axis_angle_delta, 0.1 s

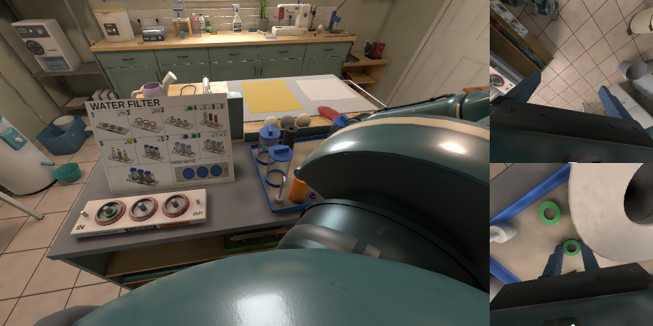R 167 -595 900, 1 0 -100, 74 67 1, 33. L 330 419 1206, 0 0 -100, 0 100 0, 110. Base. Head -45 46. Camera 87 -57 1404, 49 -49 -72, -71 -71 0

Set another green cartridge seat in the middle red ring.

right position: 0.0 0.0 2.6; gripper: 2.8
left position: 0.0 0.0 0.0
head: 0.1 0.0
